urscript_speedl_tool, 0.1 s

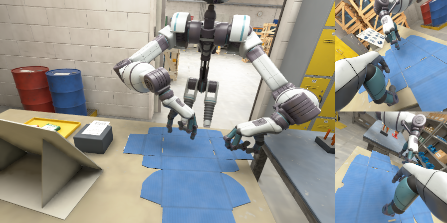R 84 421 658, 0 100 -1, 90 0 -43, 57, tips 21 5 153, 21 111 155, 8 54 93. L 303 425 547, -13 99 0, 99 13 1, 29, tips 24 -24 135, 24 -92 136, 8 -55 92. Base. Camera 498, 3 44 90, 100 -6 0

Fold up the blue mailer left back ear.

speedl(in_tool([0.000, 0.000, 0.000, 0.00, 0.00, 0.00]), a=5) # right
rq_move(133) # right
set_thumb([0.000, 0.000, 0.000]) # right
set_index([0.000, 0.000, 0.000]) # right
set_middle([0.000, 0.000, 0.000]) # right
speedl(in_tool([0.001, 0.005, 0.002, 0.05, -0.07, 0.06]), a=5) # left
rq_move(200) # left
set_thumb([-0.006, 0.040, -0.027]) # left
set_index([-0.009, -0.062, 0.013]) # left
set_middle([0.000, 0.000, 0.040]) # left
set_base([0.000, 0.000, 0.00])
